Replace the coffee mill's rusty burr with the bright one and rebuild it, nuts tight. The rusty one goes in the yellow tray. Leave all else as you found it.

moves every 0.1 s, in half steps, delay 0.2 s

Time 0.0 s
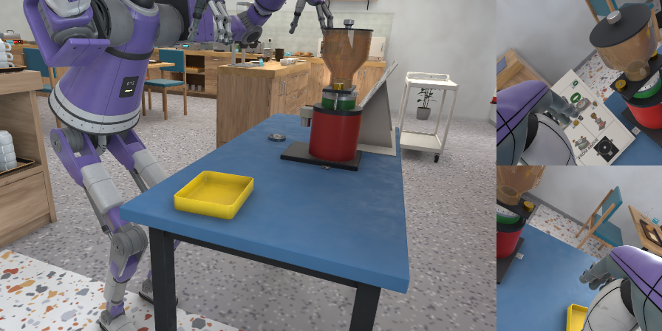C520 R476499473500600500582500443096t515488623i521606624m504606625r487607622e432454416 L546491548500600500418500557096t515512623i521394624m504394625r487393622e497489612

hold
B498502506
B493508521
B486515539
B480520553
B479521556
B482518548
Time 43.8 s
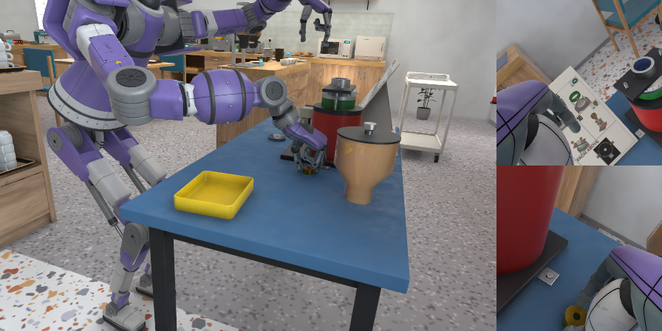C520 R541573457505598520597500476011t515529624i515564625m507545563r490543556e442528430 L551496544500600500416500554040t515491625i515416626m507456574r490460566e502481618

Rt501498500i500502500
R500492500t501498500i500502500
R500478500t500498500i500502500
R498458500t500492500i500508500m500499504r500499504
R496438499t499489500i500512500m500498507r500498506
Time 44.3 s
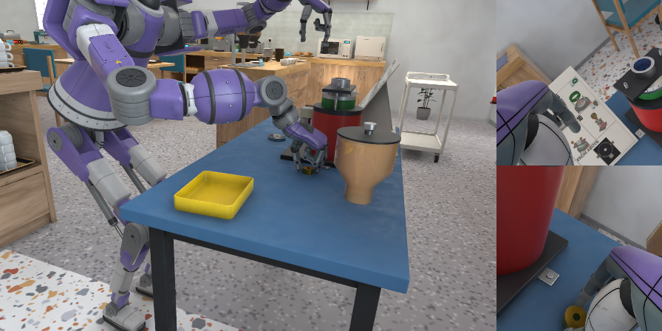C520 R541572457505598520597500476015t516526624i515567626m507545563r490543556e443527430 L551496544500600500416500554040t515491625i515416626m507456574r490460566e502481618

R490420500498500500500m500498508r501497507
R482406499494498501500m499500506r500499506
R472400500491496503500m499501504r500500504
R468396499491496503500m500501503r500500503
R466394499491496503500m500500502
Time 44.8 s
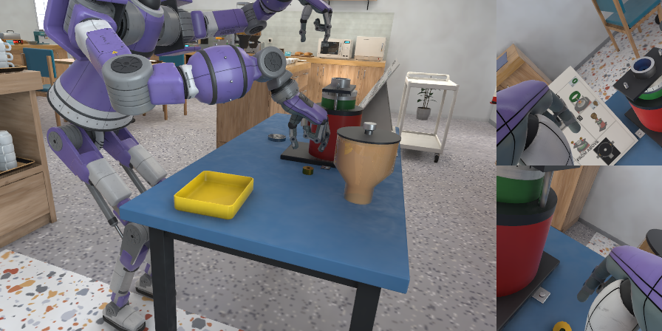C520 R538553457505598517597499477031t515515624i515579626m506543572r490540564e443519425 L551496544500600500416500554040t515491625i515416626m507456574r490460566e502481618

R464390498491496503500
R464392498491496505500
R464390498491496503500
R464394498491496503500
R464392498490496502500
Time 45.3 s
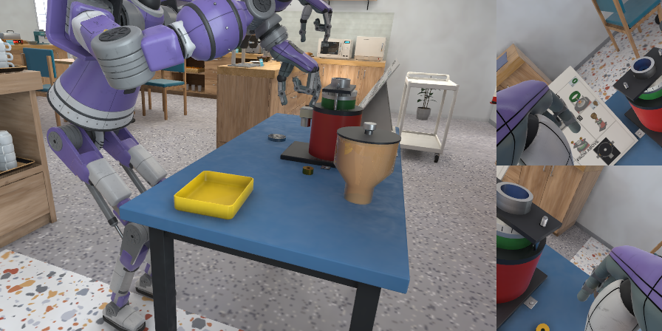C520 R529526457503599510598499480032t515514624i515579626m506543574r490540566e443505421 L551496544500600500416500554040t515491625i515416626m507456574r490460566e502481618

R466394499489496504500e510444502
R466398499491496503500e513446506
R472422500493496503500 Le498496502
R480460499 L500500500
R490486498498498502500
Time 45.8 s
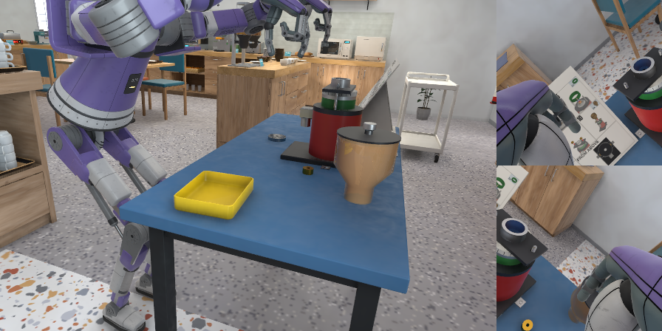C520 R519499456501600502599499483032t515514624i515579626m506543574r490540566e445491421 L551496545500600500416500554040t515491625i515416626m507456574r490460566e502481618

R496500499
hold
hold
hold
B500501501
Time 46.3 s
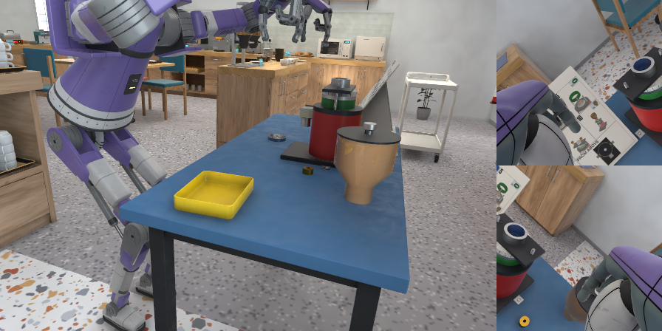C520 R517496456500600500599500484032t515514624i515579626m506543574r490540566e444490421 L551496545500600500416500554040t515491625i515416626m507456574r490460566e502480619

B500502504
B499505508
B498508512
B498511516
B498514521
B497517525
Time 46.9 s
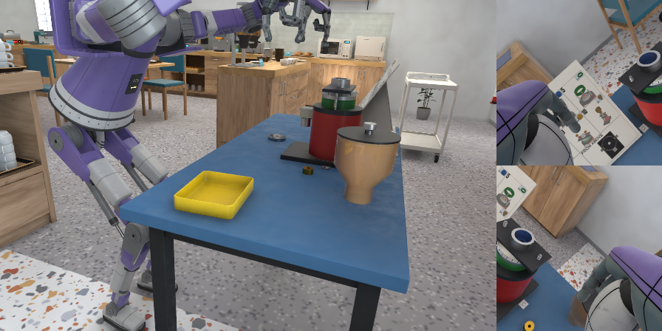C520 R520496463500600500599500488032t515514624i515579626m506543574r490540566e449490425 L552496552500600500414500552040t515491625i515416626m507456574r490460566e500481625

B496519529
L500500502 B496521533
B495524537
B495526540
B494528544
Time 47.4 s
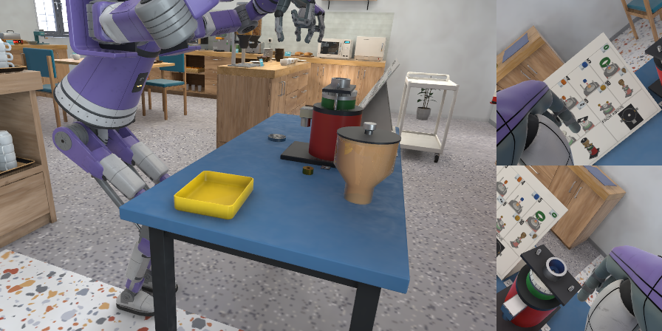C520 R530496486500600500600500498032t515514624i515579626m506543574r490540566e463490441 L551496579500600500409500542040t515491625i515416626m507456574r490460566e492481645

B493530547
B493533550
B493534552
B492536555
B491537558
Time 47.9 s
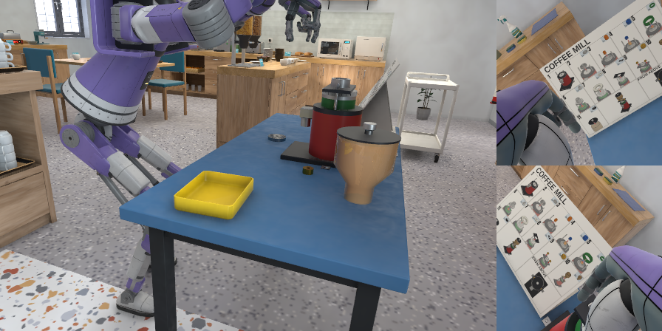C520 R540496525500600500599500515032t515514624i515579626m506543574r490540566e481490469 L545496620500600500404500526040t515491625i515416626m507456574r490460566e475481675

B491539560
B492539560
B492540561
B491541563
B490541564
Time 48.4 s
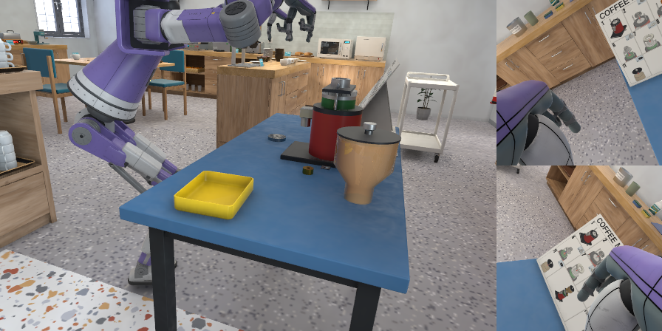C520 R542496575500600500593500536032t515514624i515579626m506543574r490540566e497490508 L528496669500600500400500505040t515491625i515416626m507456574r490460566e447481708

B490542565
B490542565
B491541564
B491541563
B491542564
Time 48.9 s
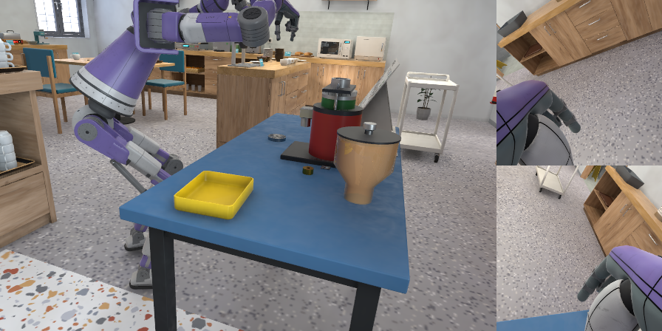C520 R533496628500600500583500556032t515514624i515579626m506543574r490540566e504490552 L497496716500600500402500482040t515491625i515416626m507456574r490460566e410481736

B490541563
B491540562
B491539561
B492537558
B492536555
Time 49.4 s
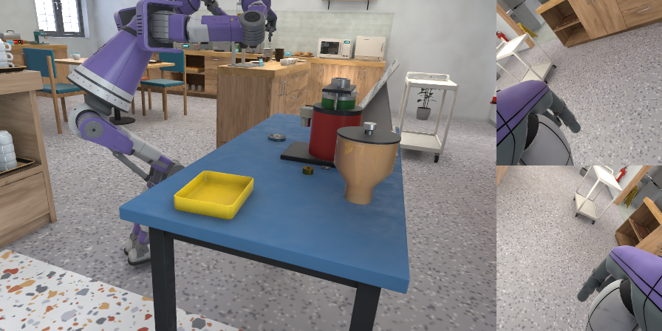C520 R512496677500600500568500573032t515514624i515579626m506543574r490540566e501490596 L458496754500600500408500461040t515491625i515416626m507456574r490460566e369481754

B493535553
B493533550
B493531548
B494528544
B494527542
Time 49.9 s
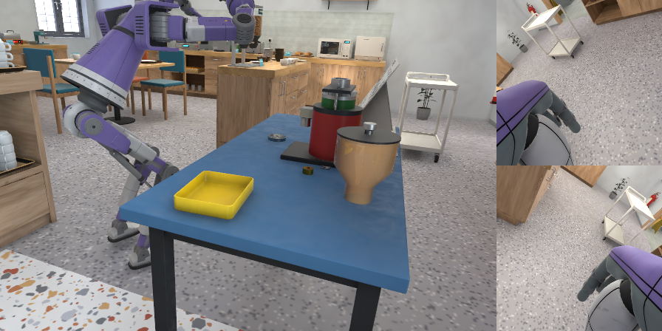C520 R487496713500600500553500585032t515514624i515579626m506543574r490540566e491490632 L419496779500600500417500444040t515491625i515416626m507456574r490460566e332481762

B495525538
B496522533
R502500498 B496519530
B497516526
B497515523
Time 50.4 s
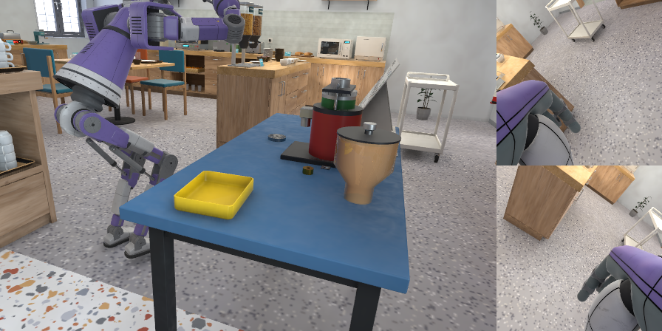C520 R466496735500600500542500591032t515514624i515579626m506543574r490540566e480490655 L390496792500600500425500434040t515491625i515416626m507456574r490460566e305481764

B498512518
B498509513
B499506509
hold
hold
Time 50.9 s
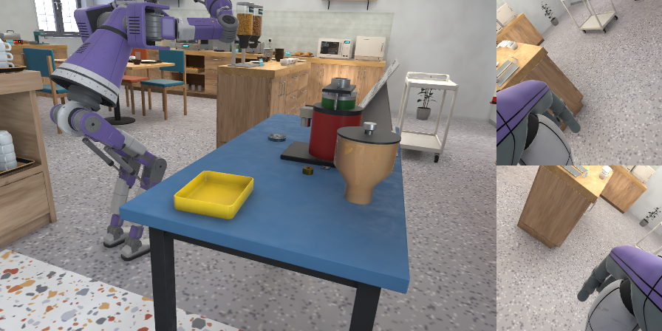C520 R455496744500600500536500593032t515514624i515579626m506543574r490540566e474490665 L376496796500600500429500430040t515491625i515416626m507456574r490460566e293481763

hold
hold
hold
hold
R500502500 L500502500
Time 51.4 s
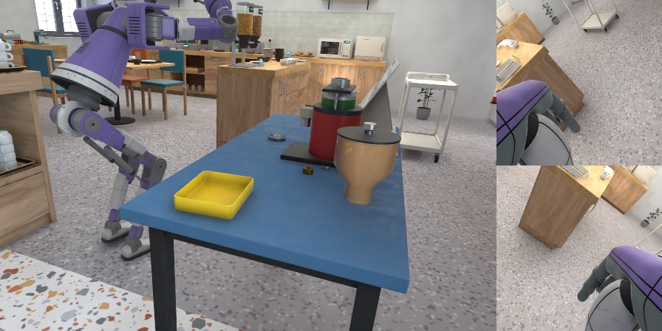C520 R455496744500600500536500593032t515514624i515579626m506543574r490540566e474490665 L376496796500600500429500429040t515491625i515416626m507456574r490460566e293481763

R500510500e502506498 L500510500e503518505
R500520500e502512500 L500520500e509536507
R500528502e504524501 L502530500e511546510
R502534502e506530501 L502534500e509548509
R502542500e506538501 L500542500e509556509
